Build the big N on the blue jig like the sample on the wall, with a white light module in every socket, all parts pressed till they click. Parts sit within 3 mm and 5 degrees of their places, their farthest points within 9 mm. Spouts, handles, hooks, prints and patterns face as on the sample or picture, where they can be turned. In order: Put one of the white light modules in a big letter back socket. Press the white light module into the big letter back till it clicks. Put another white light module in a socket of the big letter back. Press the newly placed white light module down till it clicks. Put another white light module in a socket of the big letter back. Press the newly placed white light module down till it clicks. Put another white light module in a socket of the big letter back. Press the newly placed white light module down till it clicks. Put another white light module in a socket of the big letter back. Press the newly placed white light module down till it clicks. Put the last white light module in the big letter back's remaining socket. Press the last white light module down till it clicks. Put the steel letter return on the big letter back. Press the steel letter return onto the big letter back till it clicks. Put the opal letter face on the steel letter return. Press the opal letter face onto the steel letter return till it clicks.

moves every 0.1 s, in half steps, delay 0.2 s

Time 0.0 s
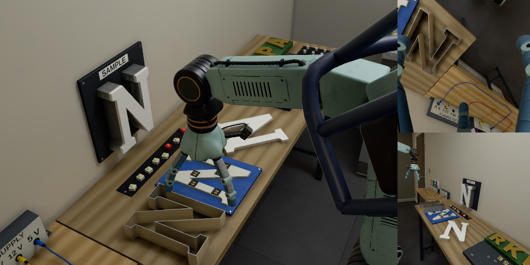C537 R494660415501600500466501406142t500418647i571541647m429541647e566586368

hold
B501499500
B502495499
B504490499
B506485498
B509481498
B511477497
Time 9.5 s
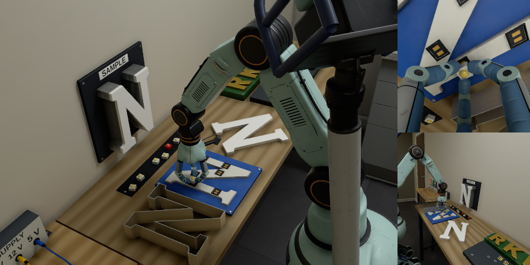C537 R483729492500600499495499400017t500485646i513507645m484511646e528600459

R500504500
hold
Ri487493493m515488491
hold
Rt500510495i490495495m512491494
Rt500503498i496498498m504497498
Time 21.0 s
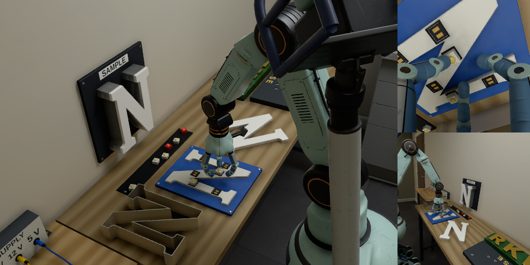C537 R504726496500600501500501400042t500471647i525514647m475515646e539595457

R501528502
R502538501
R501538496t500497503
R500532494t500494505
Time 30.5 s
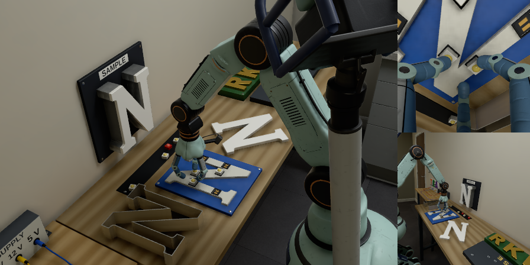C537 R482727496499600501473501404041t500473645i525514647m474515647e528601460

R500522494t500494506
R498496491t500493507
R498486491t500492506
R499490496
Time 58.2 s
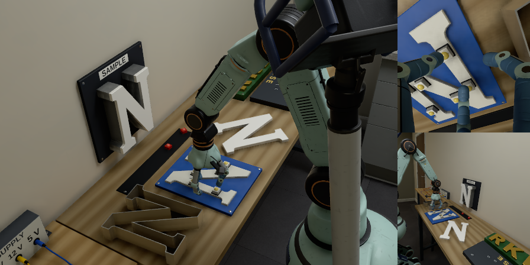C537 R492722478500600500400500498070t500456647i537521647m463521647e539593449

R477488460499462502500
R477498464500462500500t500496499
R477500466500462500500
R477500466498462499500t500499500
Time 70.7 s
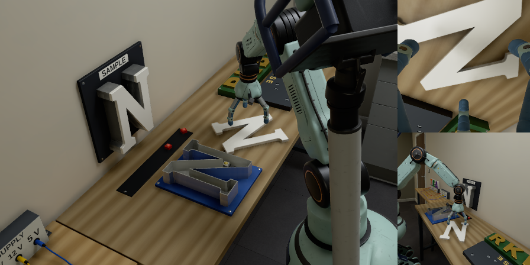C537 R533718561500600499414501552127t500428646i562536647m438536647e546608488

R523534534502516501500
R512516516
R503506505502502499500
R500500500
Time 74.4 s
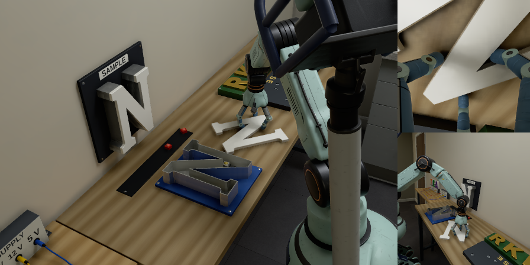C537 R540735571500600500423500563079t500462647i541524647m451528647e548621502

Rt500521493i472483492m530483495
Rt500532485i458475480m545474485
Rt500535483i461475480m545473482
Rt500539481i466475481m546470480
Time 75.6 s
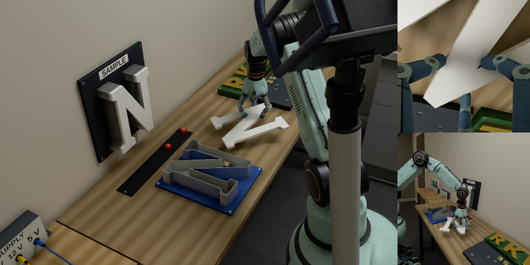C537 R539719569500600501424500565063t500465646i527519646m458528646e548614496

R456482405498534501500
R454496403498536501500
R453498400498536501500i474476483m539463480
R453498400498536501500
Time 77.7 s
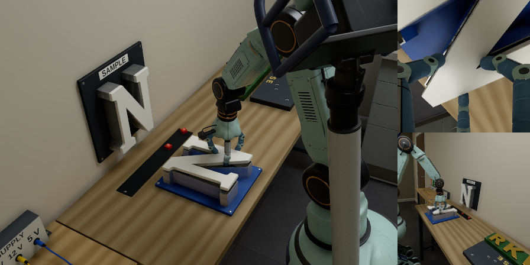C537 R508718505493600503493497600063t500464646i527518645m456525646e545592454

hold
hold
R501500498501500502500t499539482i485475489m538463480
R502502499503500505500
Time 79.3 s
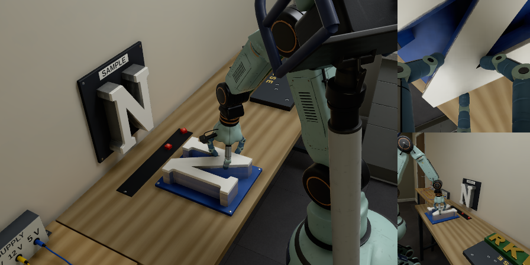C537 R508720504490599506494494600065t500463646i527518646m456527646e545592454

R494502498t500477500i534516500m480510500
Rt500482500i539517499m485508500
R496500499t500492500i516507499m496502500
Ri500499500m506497500
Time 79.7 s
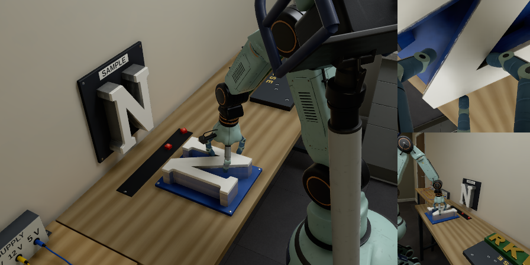C537 R507720504490599505494494600096t500447647i542526647m444532647e545592454

R498498499i493497501m509495500
R498486499i494497501m507496500
R496472499498500499500
R486474490497498495500
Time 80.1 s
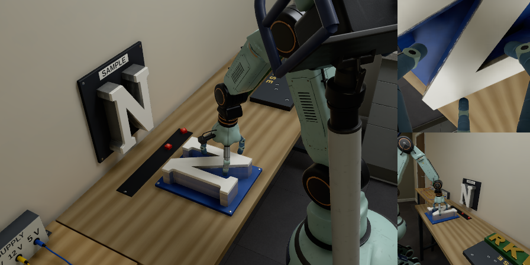C537 R507720504490599505494494600115t500439647i558533646m441534647e545592454

R473486479495498490500
R464498474491498487500
R466510475491498489500
R478520483496498493500
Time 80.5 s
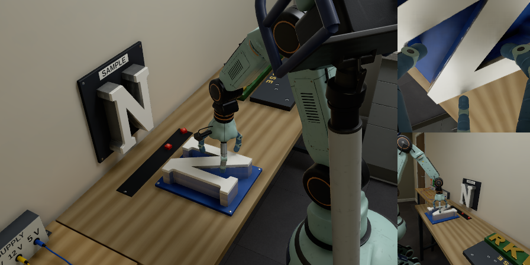C537 R504716502494600503493497600108t500438647i554531647m446531647e545592452

R493526494
R501528498
R502532499498500501500t500498500i498499501m503499501
R502534499t500505501i489494501m512494501
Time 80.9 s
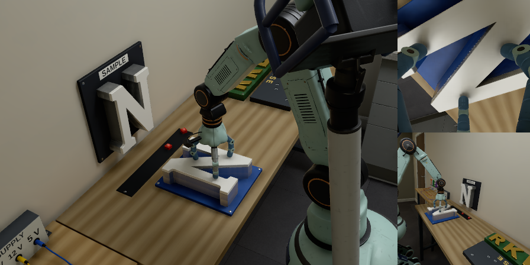C537 R499718498500600500492500600108t500438647i553531646m446531646e541593454

Rt500512501i481489500m520489501
R501516496i482491500m518490501
R501496498t500509501i487493501m514493502
R500492500t500504500i496498501m507496501
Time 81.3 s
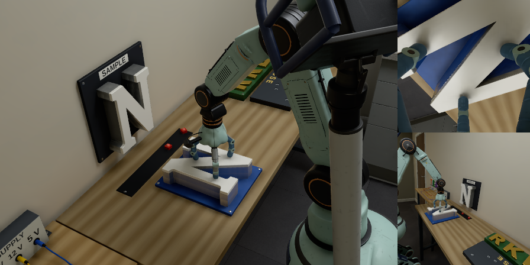C537 R499718498500600500492500600108t500438646i554530646m446530645e540594455

R500494500t500494499i510506500m493504500
Rt500491499i513507500m489507500
R500498500
Ri505503500m495503500
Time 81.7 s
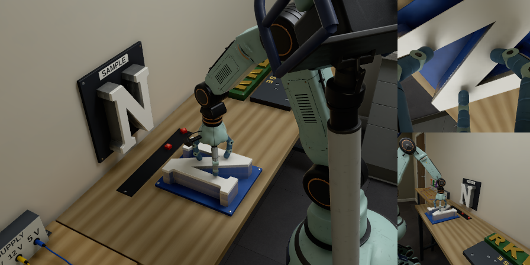C537 R499717498500600499492501600087t500446647i543525647m456525647e541593454

hold
R500490500t500491500i508505500m491505500
R500470500t500480500i518511500m481511500
R509444492t500481500
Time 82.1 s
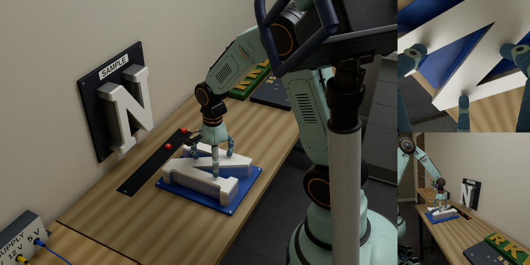C537 R499717498499600499492501600106t500439646i553530647m448530647e542593454

R523422480m490506499
R540416466
R551418455
R548432458
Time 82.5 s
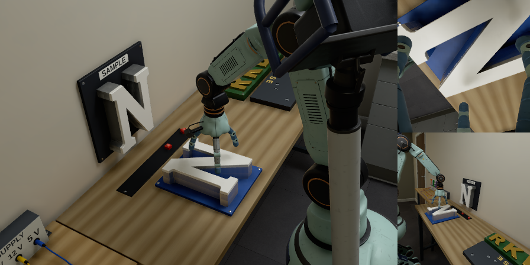C537 R501708497499600499492501600142t500419647i570541647m430541647e549590447

R537450467
R523472480
R509488492
hold
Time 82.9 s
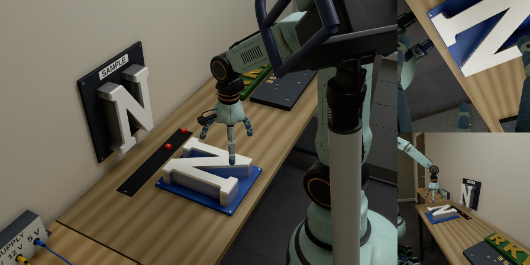C537 R511691487499600500492500600142t500418646i571541647m429541647e564586433

hold
hold
hold
hold
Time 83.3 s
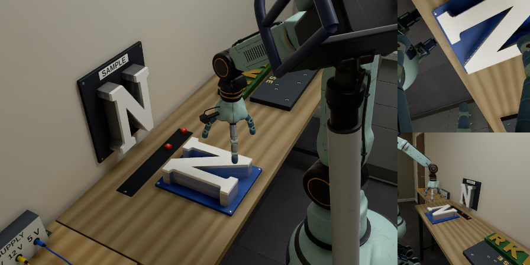C537 R512689486499600499492501600142t500418646i571541647m429541647e565586431

hold
hold
hold
hold
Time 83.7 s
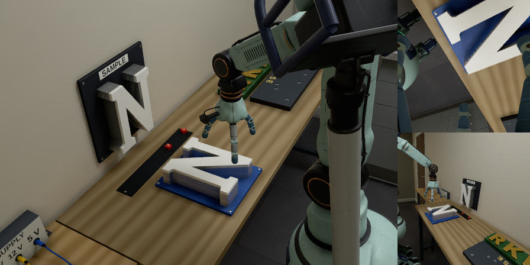C537 R512689486499600499492501600142t500418646i571541647m429541647e565586431

hold
hold
hold
hold
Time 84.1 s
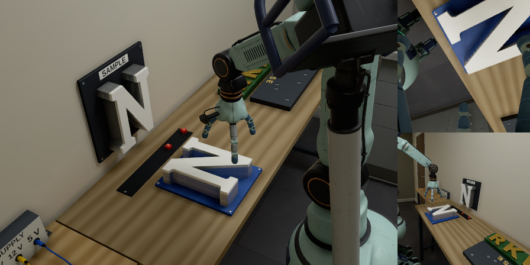C537 R512689486499600499492501600142t500418646i571541647m429541647e565586431

done
